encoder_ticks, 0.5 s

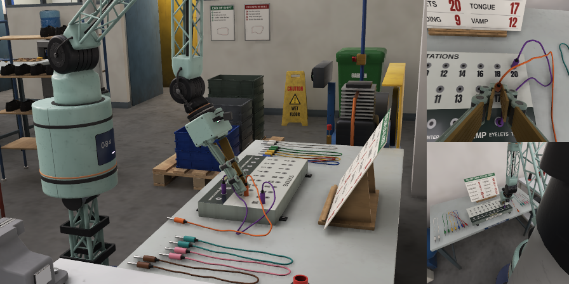R joints 17 50 133 -8 -35 -1, 723 -187 84, 51 -8 -85, -14 -99 0, 14. Torso joints 235. Base. Camera 1190 -1620 633, -35 90 -26, 94 35 -4
2244,2618,3565,1959,1654,2032,14,235,0,0,2048

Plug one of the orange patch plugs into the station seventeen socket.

2244,2607,3567,1956,1670,2031,29,235,0,0,2048
